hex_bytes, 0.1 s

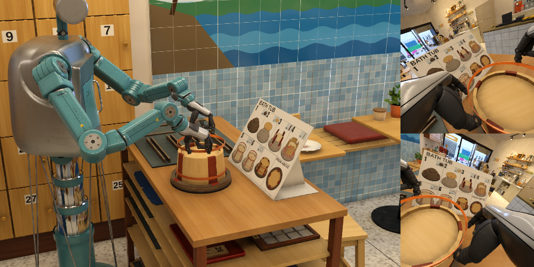R -12 702 1798, 4 94 34, 100 -1 -8, 37, tips 13 11 124, 14 82 125, 6 44 73. L 2 701 1983, -1 94 -34, -100 2 7, 37, tips 13 -11 124, 15 -82 125, 6 -43 72. Base. Camera 864, 0 33 94, 100 1 0

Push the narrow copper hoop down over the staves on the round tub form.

8008008008008008009FC8008008008008008008008008008008008008008008009F9800800800800800800800800800800806802
